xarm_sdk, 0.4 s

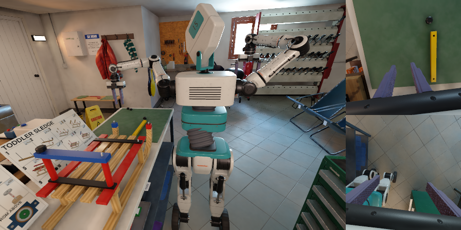R 320 -301 366, 0 0 -100, 0 -100 0, 128. L 179 642 217, 0 1 -100, 5 -100 -1, 40. Base. Camera -899 30 602, 90 16 -40, 16 -99 -4
right.set_servo_cartesian([320.2, -300.6, 366.1, 179.9, 0.0, 0.0])
right.set_gripper_position(850)
left.set_servo_cartesian([179.1, 641.5, 217.2, -179.6, 0.1, 2.6])
left.set_gripper_position(264)
base.move(0.0, 0.0, 0.0)

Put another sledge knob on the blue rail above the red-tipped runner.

right.set_servo_cartesian([320.0, -300.8, 366.1, 180.0, 0.0, 0.0])
left.set_servo_cartesian([246.1, 579.0, 149.9, -179.6, 0.0, 27.3])
